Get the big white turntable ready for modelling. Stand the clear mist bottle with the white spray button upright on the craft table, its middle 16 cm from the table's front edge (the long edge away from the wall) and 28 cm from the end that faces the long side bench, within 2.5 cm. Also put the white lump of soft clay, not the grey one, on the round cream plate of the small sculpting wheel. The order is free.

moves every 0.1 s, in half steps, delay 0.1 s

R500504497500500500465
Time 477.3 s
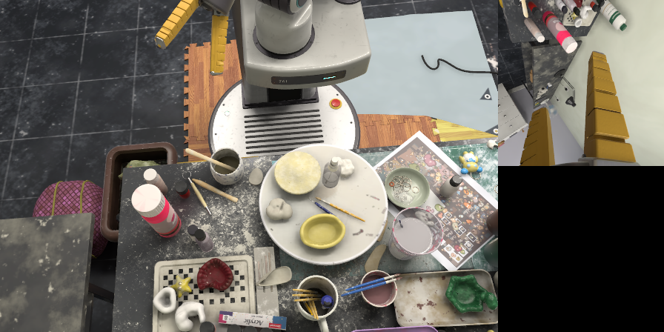C565 R458648368451545425565461435101e522604467

R508510493494506485500
R521520486483514459500
R534530479475522438500
R546536473472528422500
R554538473471534414500
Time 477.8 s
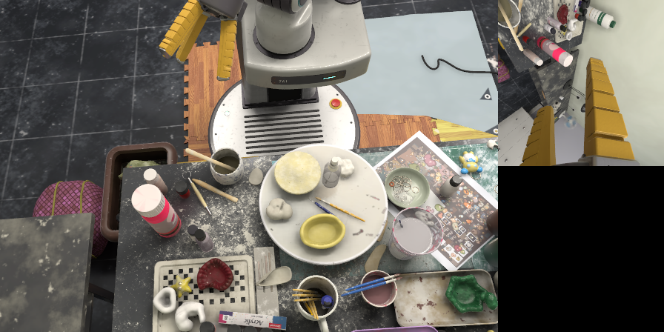C565 R464652365458550424538433436086e520603467

R555540474473536411500
R557540476477540412500
R558540477482542413500
R559538480485544412500
R559540483489546413500
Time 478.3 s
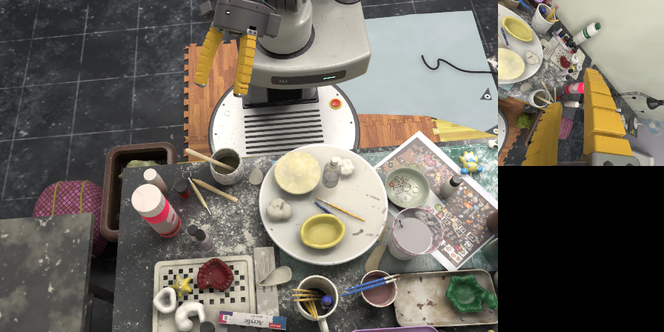C565 R479662360476560424452424456067e513601464

R561540487493548414500
R563540488496550414500
R563540491501554414500
R563540491504556417500
R563540493507558419500
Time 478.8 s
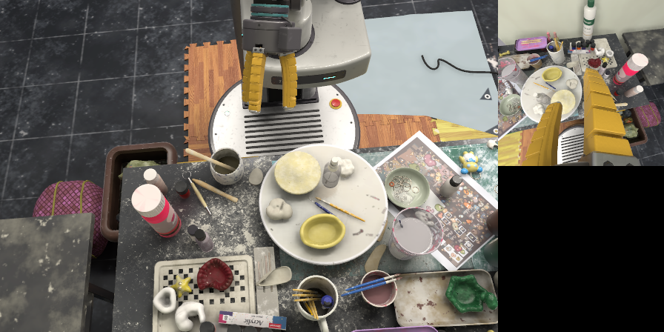C565 R495672357492569429401487498067e507599458

R562540498511560420500
R563540501514562423500
R565540505516564427500
R564540506520566429500
R562540508521568433500
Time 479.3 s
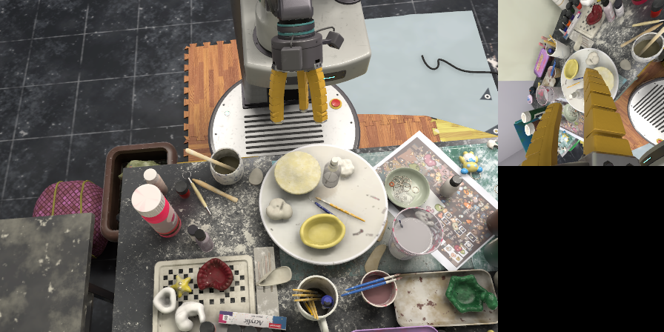C565 R511682357505578438432548555067e503597449

R554534506520558445500
R541526506515544461500
R525516504508526476500
R512508501503510490500
hold
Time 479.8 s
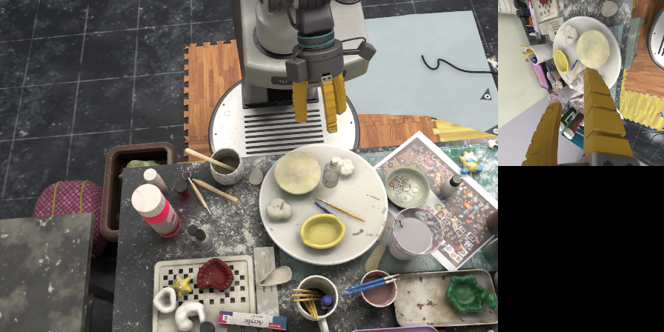C565 R522688359512583445481556581067e503597441

hold
hold
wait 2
R497508498
hold
hold
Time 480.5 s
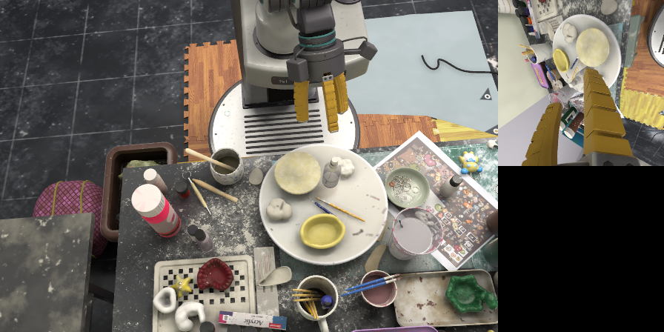C565 R522689359512583445482556580067e503597441

hold
R503514487
R505528474
R509544462498500499500
R511552453496500499500
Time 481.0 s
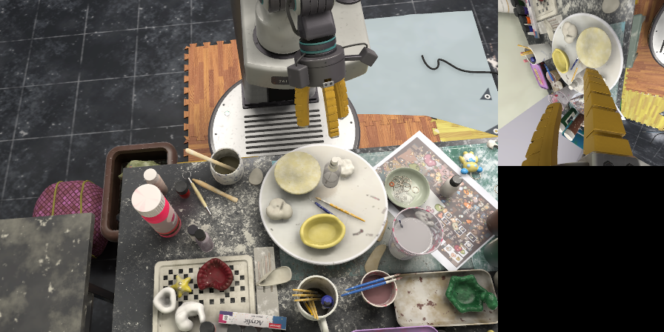C565 R523691356512583445482556581067e505597436

R512556451494500498500
R513552454491500498500
R511546460491500498500
R507540465491500498500
R505534471491500498500
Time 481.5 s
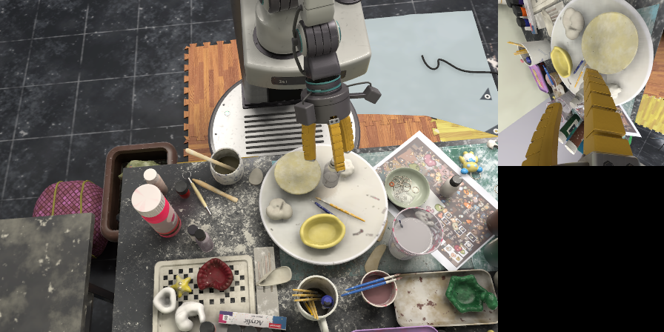C565 R526705344514579441482561577067e510601412

R504528478491500498465
R502522484494500498500
R501516488496500499500
R501510493
hold
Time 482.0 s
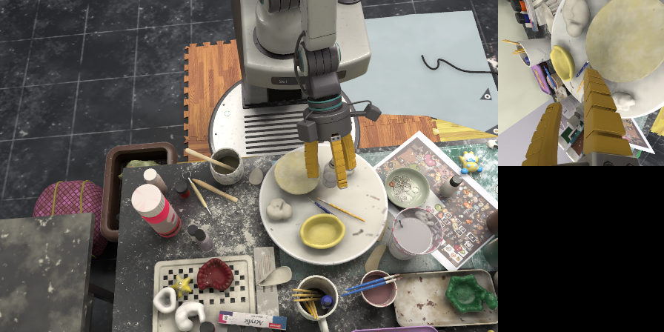C565 R527711339515575436483566573065e513606401

hold
hold
hold
hold
hold
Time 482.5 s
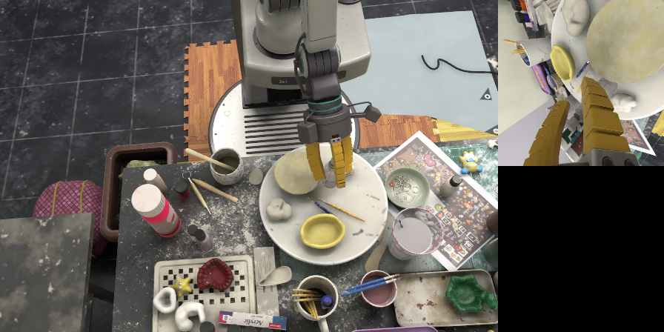C565 R527711338515575435483566573040e513606401

R498492499
R498482499
R498470499
R498460499
R499456502
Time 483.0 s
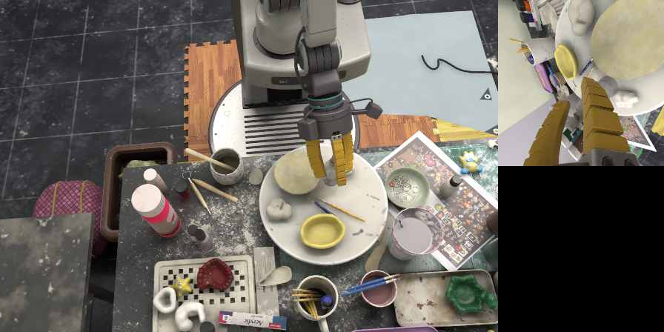C565 R527707338515575435483566573039e512604405

R499462502
R498480499
hold
hold
hold
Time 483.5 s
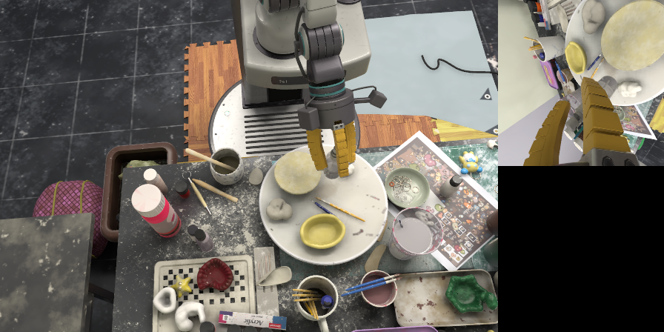C565 R527699338515575435483566573039e510601414

hold
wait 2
R479502491500506500500
R455502483500512500500
R431504475500520500500
R409504467498526499500
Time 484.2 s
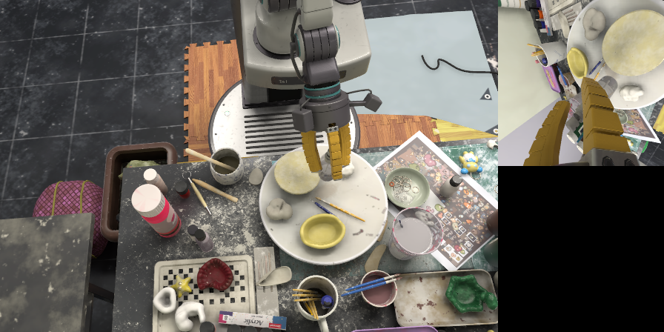C565 R523699337512575435486566574039e509601413

R394504464497528500500
R388502461499528502500
R388502461499528502500
R390504463499526502500
R391512464499524502500
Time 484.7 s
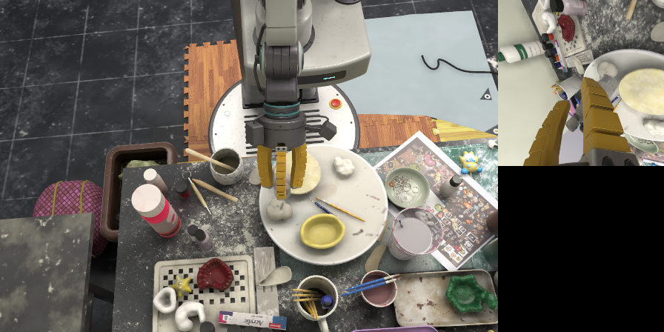C565 R497699327496574433505567574039e502603407

R397522466497522500500
R423544476497516500500
R450566486500510500500
R475572493
R491568498
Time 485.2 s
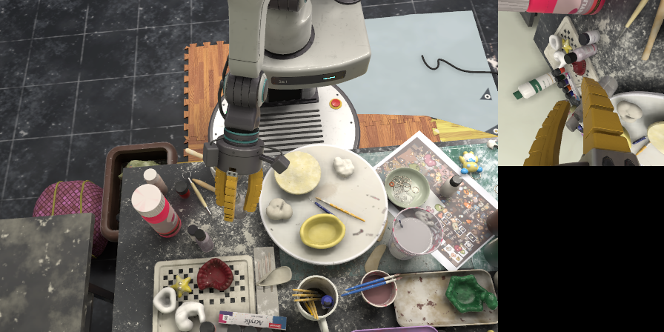C565 R475708320484574434518568572039e493610395

R497556500
R499544502
R499534502
R500524500500500500518
R500514500
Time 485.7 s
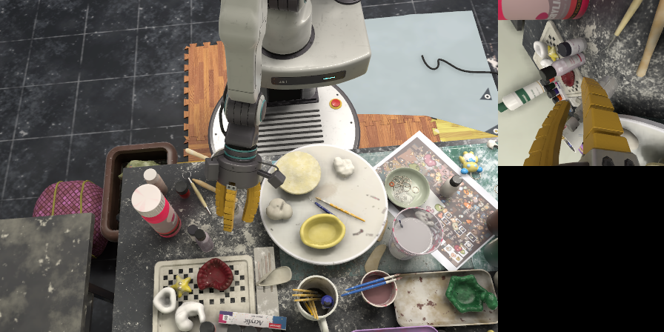C565 R474722320483574434518568571039e490618384

hold
hold
hold
hold
hold
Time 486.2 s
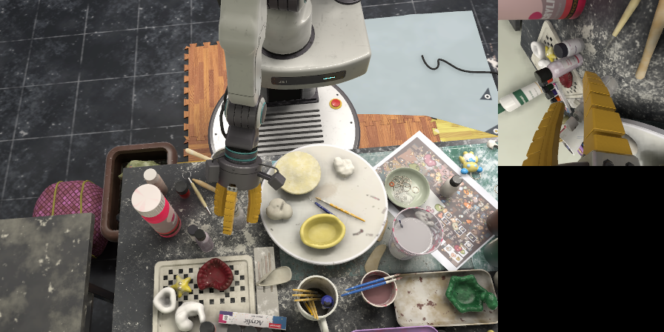C565 R474723320484574434518568571058e490619383

hold
hold
R500502500
R502502501
R500502503
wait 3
R503490510
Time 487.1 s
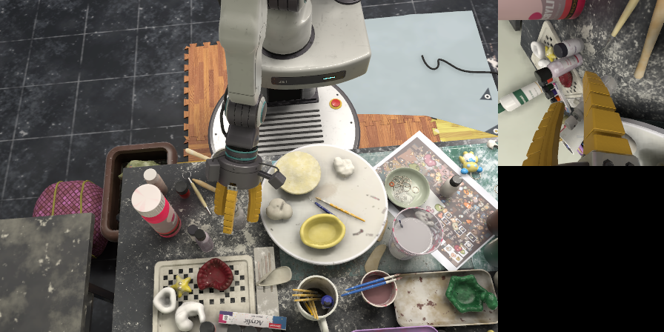C565 R474723320484574434518568571059e490619383

R504476524
R509460540
R518450552500500500507
R536454558504494498500
R555468560510488497500
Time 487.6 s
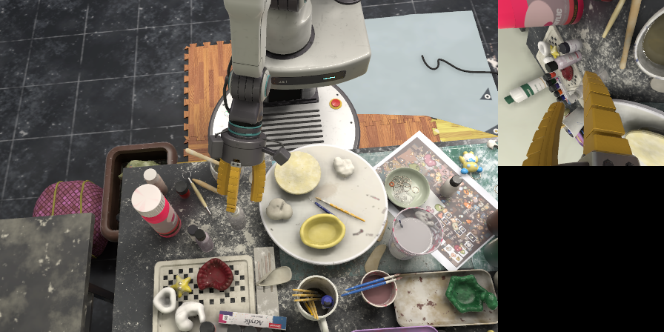C565 R478713330484574434517568572059e493611394

R573484556514482498500
R584498552517478498500
R587506547520478498500
R586506546521476499500
R586504546521474499500
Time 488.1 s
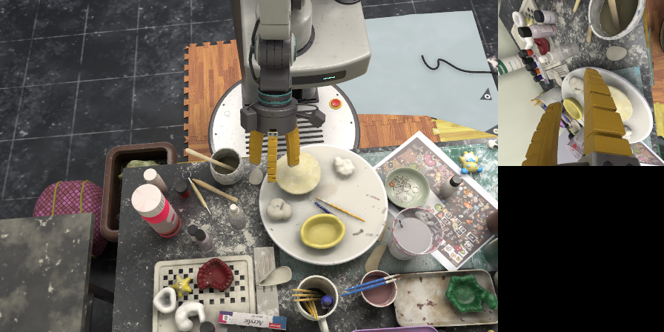C565 R498709345496583444504556583067e501602408

R587504547520474500500
R588506546518472499500
R587506545517472501500
R578504540513472503500
R569504535509474502500
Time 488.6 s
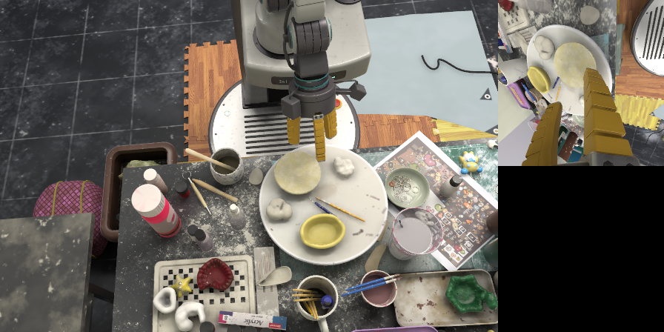C565 R520709357508591459482542589067e508600416

R555504527507480501500
R541504519506488499500
R523504510501494498500
hold
R504504501
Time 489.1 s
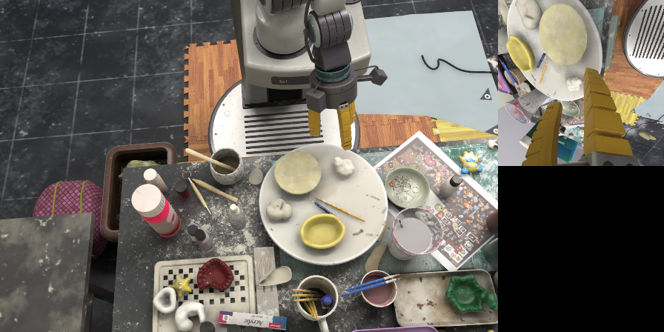C565 R530709363512592464470538587067e511599419

hold
hold
R498502499
Re489502527
Re487510536
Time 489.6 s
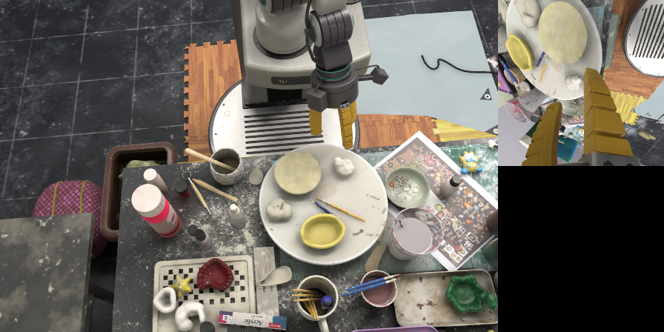C565 R530709363512592464470538587067e511599419

Re487516540
Re484520543
R500502497e484524546
Re483530548
Re483532548
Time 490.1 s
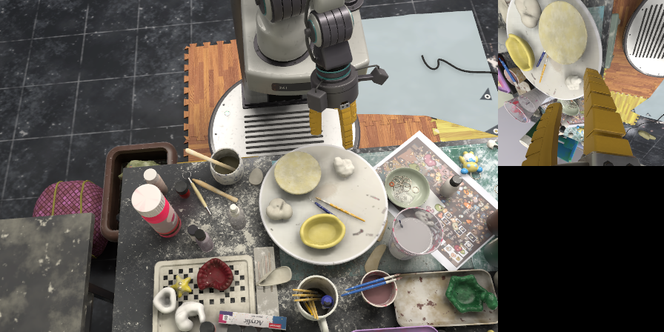C565 R530709363512592464470538587067e508605426

Re484534546
Re485536542
Re487538540
Re486538537
Re488536531
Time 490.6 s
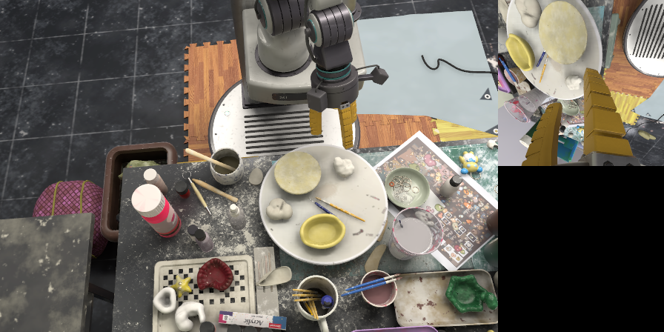C565 R530709363512592464470538587067e505615434

R498504499e491532528
Re493528522
Re494522518
Re495516514
R498506499
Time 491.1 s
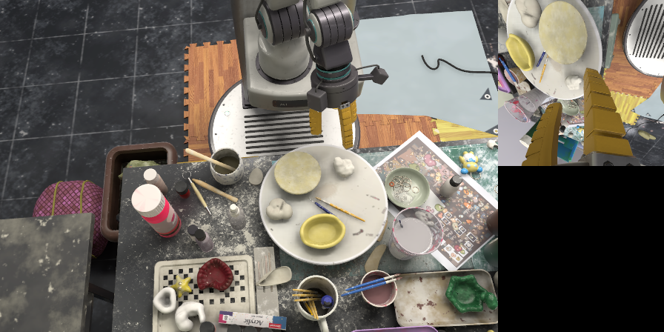C565 R530709363512592464470538587067e504623440

hold
hold
hold
R505512481490500497489
R511518463478500493500
R514524455472500491500
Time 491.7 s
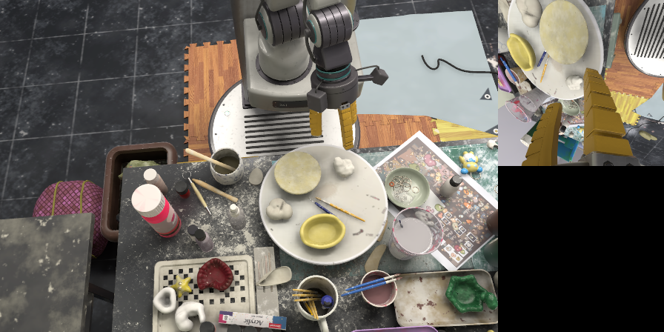C565 R531710361513591461470541586067e504624439

R516526454469500488500
R512532459475500490500
R509540469482500494500
R506540479
R503536490
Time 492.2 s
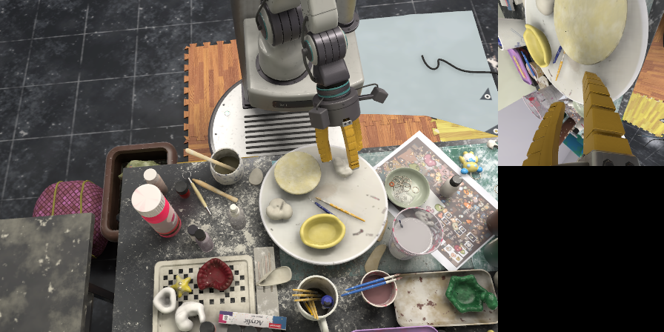C565 R534717350520578441475562574057e507624430

R501528493
R500520497
R498512499
hold
hold
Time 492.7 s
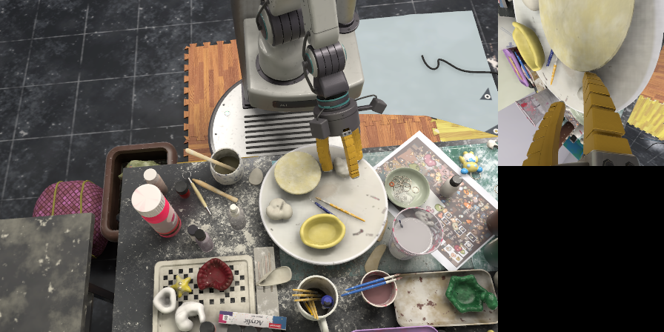C565 R535723349520578440475563573057e509625423

R498504499500500500488
hold
hold
hold
hold
hold
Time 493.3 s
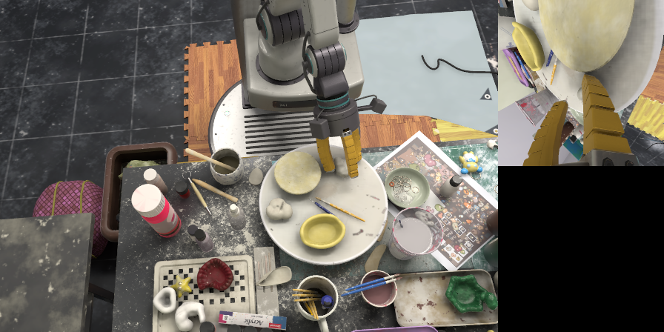C565 R535723349520578440475563573047e509625423

R498502499500500500481
R500504497
R500506497
hold
hold
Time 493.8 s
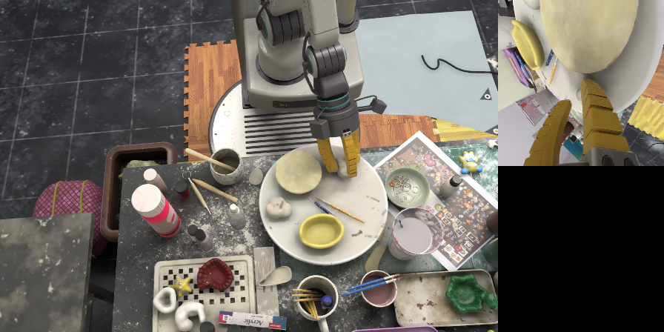C565 R535723349520578440475563573033e509625423

hold
hold
R498506499500500500507
R497506498
hold
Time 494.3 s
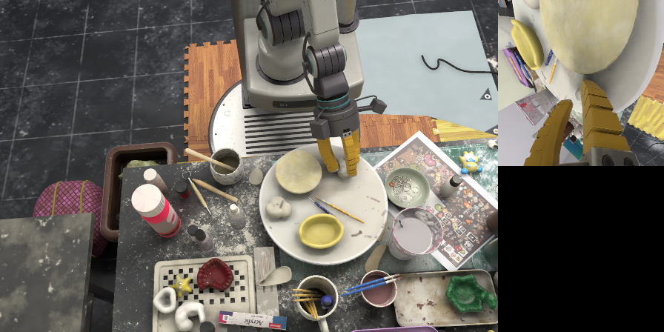C565 R535723349520578440475563573031e509625423

hold
hold
hold
R498496499
R498486499
R500472497
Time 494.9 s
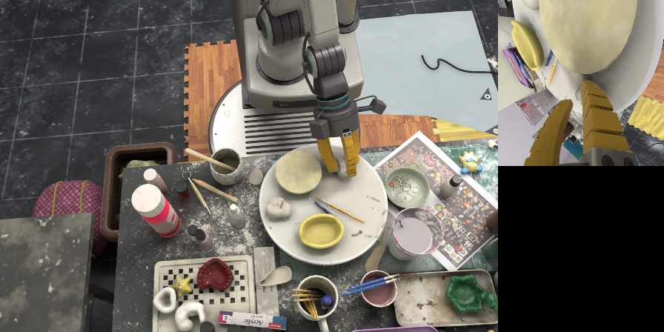C565 R535723349520578440475563573031e509625423

R498460499
R498452499
R498452499
R498470499
hold
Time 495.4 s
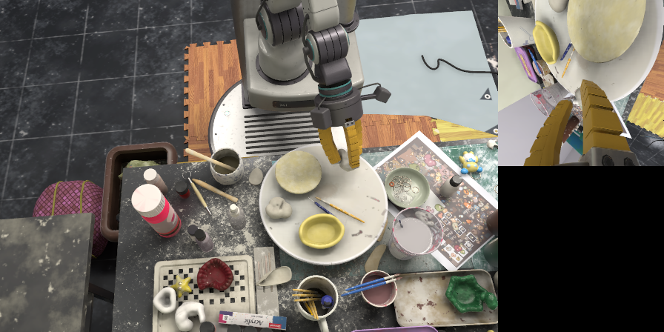C565 R535711349520578440475563573031e506624433

hold
hold
R481504495500506500500
R462504493500512500500
R442504490500516500500
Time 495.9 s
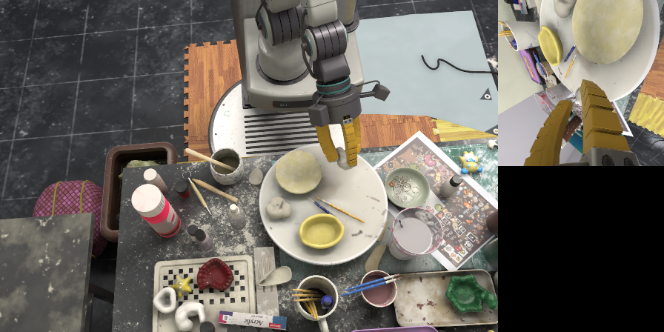C565 R532710348519577440477563574031e505624435

R426504488500522500500
R423504488500522500500
R427506489499520502500
R436510488499518502500
R447516490500516500500
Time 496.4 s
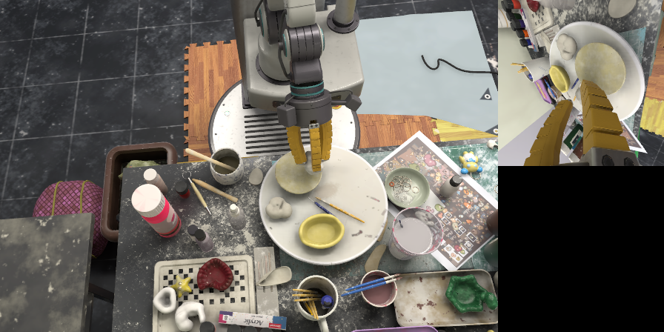C565 R515710346507577437491564577031e504624436

R466524494500510500500
R482530497
R491526498
R496520499500500500529
hold
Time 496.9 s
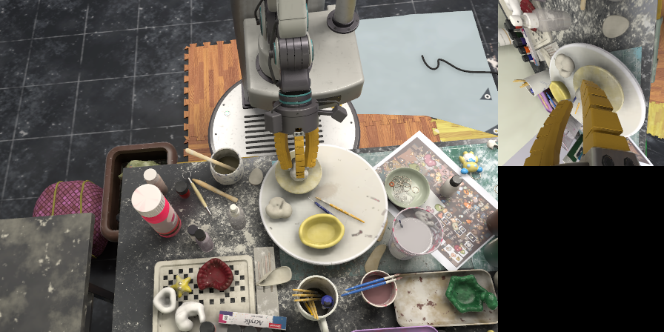C565 R509716345503577436495564577031e504624431

hold
hold
hold
hold
hold
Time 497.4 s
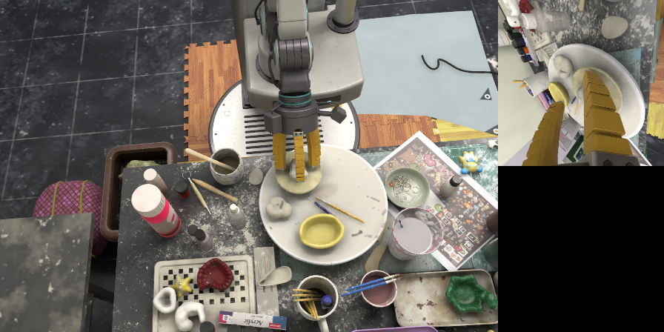C565 R509716345503577436495564577060e504624430

hold
R499494504
R499484512500500500519
R498470519
R498458526
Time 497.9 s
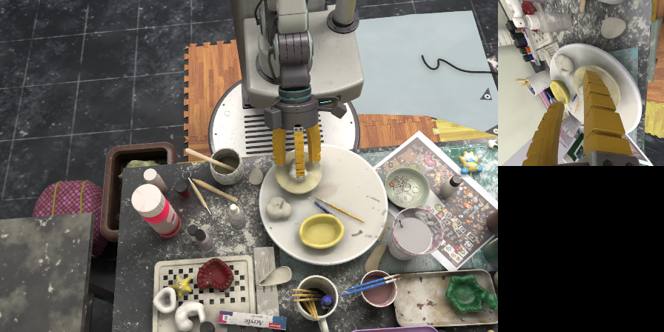C565 R509713347503577436495564577060e504624433

R497448533
R497444536
R495446532
R498456526
R498470519
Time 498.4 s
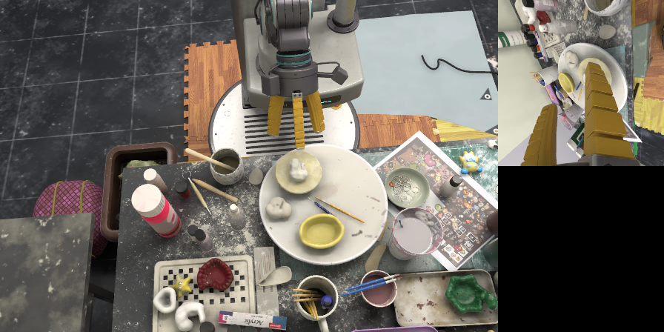C565 R508698356503577436495564577080e503625454

R497480510
R498492503
hold
hold
hold
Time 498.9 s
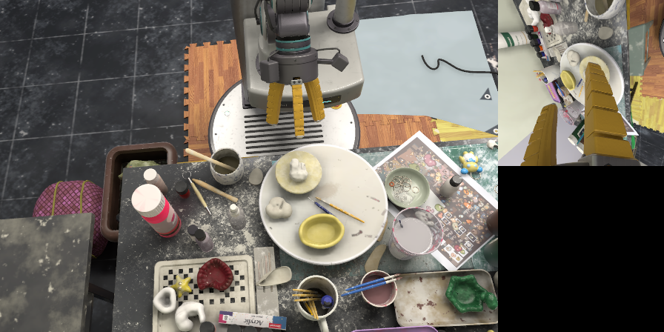C565 R508693359503577436495564577080e503626460

hold
R500504497
hold
hold
hold
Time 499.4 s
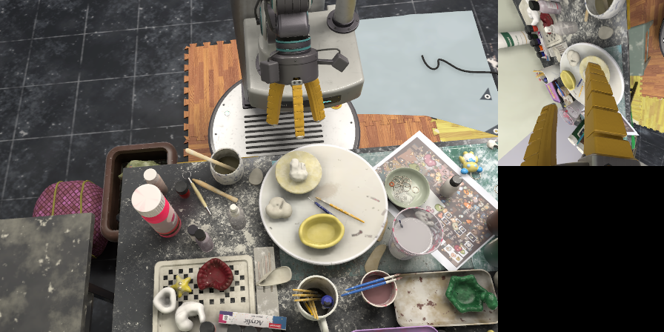C565 R508693359503577436495564577080e503626460

R500504497
done
